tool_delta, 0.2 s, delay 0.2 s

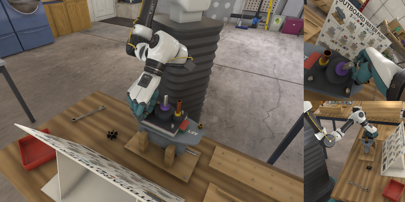R -14 368 402, 0 100 0, -58 0 -81, 2, tips 18 34 107, 18 59 108, 6 43 74, -10 41 66, -22 39 59. Base. Camera 562, 1 61 79, 100 -1 0

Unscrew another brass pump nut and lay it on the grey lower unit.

R500502500499500419498t501508495i501491495m500500497r499500498l501500497 B500500500
